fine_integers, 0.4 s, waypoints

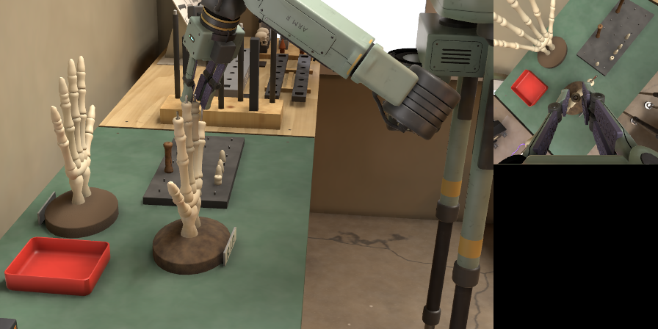R 637 261 1092, 32 -21 -92, -75 -65 -11, 22. Base. Camera 386 1456 1491, 12 -91 -40, -99 -14 1
63714,26074,109165,27404,-12838,5963,2169,0,0,0

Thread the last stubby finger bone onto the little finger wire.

63696,21703,111726,27168,-13224,5743,2671,5,0,-2
